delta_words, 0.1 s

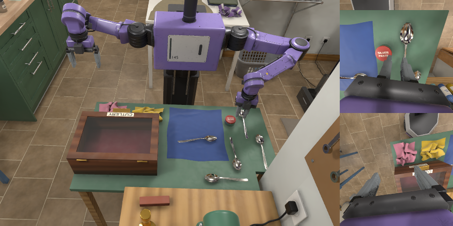R -334 620 848, 0 100 0, 100 0 1, 94. L 387 856 797, 0 100 0, 98 0 -20, 27. Base. Camera 931, 3 73 68, 100 -4 0

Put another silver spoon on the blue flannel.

R right 0 tipaway 0 L right 22 down 10 away 14 ccw 8 B500500500
